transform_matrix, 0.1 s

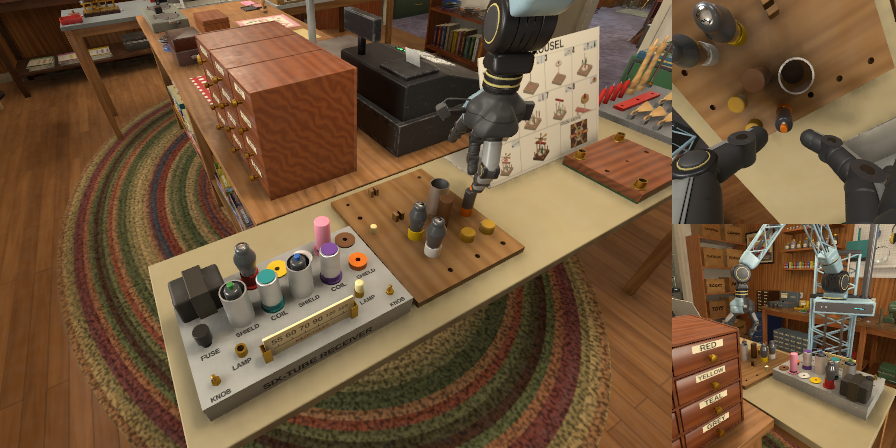R 529 -419 124, 0 0 -100, 50 -86 0, 36, tips 0 -30 176, 30 125 157, 0 29 178, -30 122 159. Camera 398 239 560, 44 -59 -68, -82 -58 -3
matrix: 0.865 0.502 0.000 0.529 0.502 -0.865 0.004 -0.419 0.002 -0.004 -1.000 0.124; gripper: 0.036; thumb: 0.000 -0.030 0.176; index: 0.030 0.125 0.157; middle: 0.000 0.029 0.178; ring: -0.030 0.122 0.159

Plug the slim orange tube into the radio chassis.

matrix: 0.866 0.499 0.001 0.529 0.499 -0.866 -0.002 -0.420 0.000 0.002 -1.000 0.120; thumb: 0.000 -0.031 0.176; ring: -0.030 0.125 0.157
